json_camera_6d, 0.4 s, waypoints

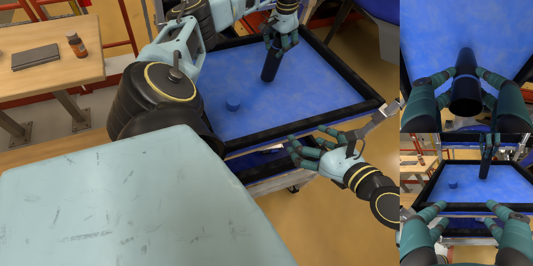R 265 17 519, -27 -46 84, 95 -28 15, 68, tips 18 -42 131, 19 42 131, -19 42 131, -19 -42 131. L 262 -287 703, 14 47 87, -51 -72 47, 31, tips 19 22 130, 19 -25 131, -19 -20 130, -19 19 130. Camera 1524, 0 -54 -84
{"right": {"position": [0.265, 0.017, 0.519], "rotation": [-0.163, -0.841, -0.516, 0.948, -0.278, 0.153], "gripper": 0.068, "thumb": [0.018, -0.042, 0.131], "index": [0.019, 0.042, 0.131], "middle": [-0.019, 0.042, 0.131], "ring": [-0.019, -0.042, 0.131]}, "left": {"position": [0.262, -0.287, 0.703], "rotation": [-0.849, 0.511, -0.133, -0.508, -0.721, 0.472], "gripper": 0.031, "thumb": [0.019, 0.022, 0.130], "index": [0.019, -0.025, 0.131], "middle": [-0.019, -0.020, 0.130], "ring": [-0.019, 0.019, 0.130]}}

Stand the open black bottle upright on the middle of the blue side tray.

{"right": {"position": [0.265, 0.017, 0.519], "rotation": [-0.163, -0.841, -0.516, 0.949, -0.277, 0.153], "gripper": 0.068, "thumb": [0.018, -0.042, 0.131], "index": [0.019, 0.042, 0.131], "middle": [-0.019, 0.042, 0.131], "ring": [-0.019, -0.042, 0.131]}, "left": {"position": [0.263, -0.281, 0.712], "rotation": [-0.849, 0.511, -0.133, -0.508, -0.721, 0.471], "gripper": 0.017, "thumb": [0.018, -0.007, 0.115], "index": [0.020, 0.022, 0.101], "middle": [-0.018, 0.022, 0.102], "ring": [-0.018, -0.022, 0.103]}}
